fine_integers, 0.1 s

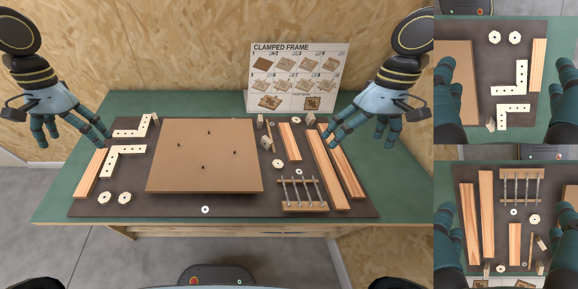R 404 -336 271, -21 0 -98, 0 100 0, 112, tips 19 -66 131, 19 66 131, -19 66 131, -19 -66 131. L 404 338 272, -21 1 -98, 1 100 0, 112, tips 19 66 131, 19 -66 131, -19 -66 131, -19 66 131. Base. Head 0 52. Camera 129 0 603, 61 0 -79, 0 -100 0
40353,-33620,27101,35,-29283,6,11170,1857,-6600,13110,1857,6586,13115,-1857,6586,13115,-1857,-6588,13114,40439,33789,27168,-101,-29348,-67,11170,1856,6607,13106,1857,-6600,13108,-1857,-6599,13109,-1857,6608,13105,0,0,0,-7,9071

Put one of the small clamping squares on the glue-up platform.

40372,-33621,26356,9,-29295,3,11170,1857,-6583,13117,1857,6567,13123,-1857,6567,13123,-1857,-6567,13123,40457,33787,26423,-101,-29350,-58,11170,1856,6611,13104,1857,-6608,13104,-1857,-6608,13104,-1857,6615,13101,-2,-12,2,8,9078
